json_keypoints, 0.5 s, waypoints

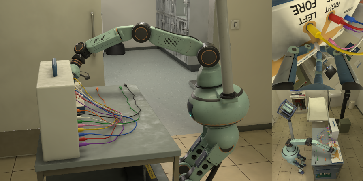R 746 99 68, 35 61 -71, 36 61 70, 16, tips 0 -19 147, 8 11 146, -9 12 147. Base. Camera 330 1868 621, 2 -95 -30, -100 -1 -1
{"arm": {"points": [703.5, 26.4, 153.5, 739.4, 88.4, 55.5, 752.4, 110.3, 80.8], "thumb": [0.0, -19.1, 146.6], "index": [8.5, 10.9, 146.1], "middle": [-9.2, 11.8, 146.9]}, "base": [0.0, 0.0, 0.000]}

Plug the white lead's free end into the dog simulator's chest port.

{"arm": {"points": [706.2, 30.1, 160.0, 743.8, 96.2, 66.7, 751.3, 108.5, 80.5], "thumb": [0.0, -19.0, 146.6], "index": [0.7, 2.9, 142.3], "middle": [-2.2, 4.2, 143.9]}, "base": [0.1, -0.1, 0.000]}
